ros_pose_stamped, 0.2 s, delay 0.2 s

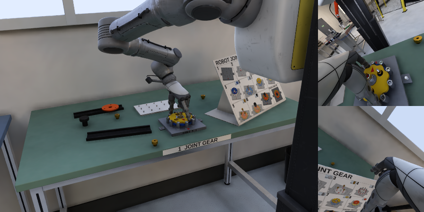R 559 -359 353, 0 0 -100, 100 0 0, 104, tips 9 -10 133, 25 112 135, 7 113 135, -11 113 131. L 506 126 46, -3 -1 -100, 91 41 -3, 69, tips 9 6 134, 17 -109 135, 7 -49 67, -11 -46 60. Base. Camera -458 552 514, 88 -30 -37, -35 -94 -5
right_pose: {position: {x: 0.5594, y: -0.3592, z: 0.3533}, orientation: {x: -0.707, y: -0.707, z: 0.001, w: 0.001}}
right_gripper: {position: 0.1037}
right_thumb: {thumb_x: 0.0088, thumb_y: -0.0100, thumb_z: 0.1331}
right_index: {index_x: 0.0249, index_y: 0.1123, index_z: 0.1349}
right_middle: {middle_x: 0.0065, middle_y: 0.1127, middle_z: 0.1353}
right_ring: {ring_x: -0.0114, ring_y: 0.1131, ring_z: 0.1313}
left_pose: {position: {x: 0.5059, y: 0.1265, z: 0.0461}, orientation: {x: -0.545, y: -0.838, z: 0.011, w: 0.008}}
left_gripper: {position: 0.0687}
left_thumb: {thumb_x: 0.0093, thumb_y: 0.0060, thumb_z: 0.1343}
left_index: {index_x: 0.0166, index_y: -0.1089, index_z: 0.1352}
left_middle: {middle_x: 0.0072, middle_y: -0.0490, middle_z: 0.0673}
left_ring: {ring_x: -0.0107, ring_y: -0.0464, ring_z: 0.0600}
base: {forward: 0.0000, left: 0.0000, turn_left: 0.000}

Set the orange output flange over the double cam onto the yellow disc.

right_pose: {position: {x: 0.5596, y: -0.3593, z: 0.3533}, orientation: {x: -0.707, y: -0.707, z: 0.000, w: 0.001}}
right_thumb: {thumb_x: 0.0088, thumb_y: -0.0099, thumb_z: 0.1331}
right_index: {index_x: 0.0249, index_y: 0.1122, index_z: 0.1349}
right_ring: {ring_x: -0.0114, ring_y: 0.1131, ring_z: 0.1314}
left_pose: {position: {x: 0.5155, y: 0.1338, z: 0.0763}, orientation: {x: -0.513, y: -0.858, z: 0.008, w: 0.005}}
left_gripper: {position: 0.0725}
left_thumb: {thumb_x: 0.0093, thumb_y: 0.0090, thumb_z: 0.1333}
left_index: {index_x: 0.0166, index_y: -0.1115, index_z: 0.1349}
left_middle: {middle_x: 0.0072, middle_y: -0.0485, middle_z: 0.0750}
left_ring: {ring_x: -0.0106, ring_y: -0.0442, ring_z: 0.0675}
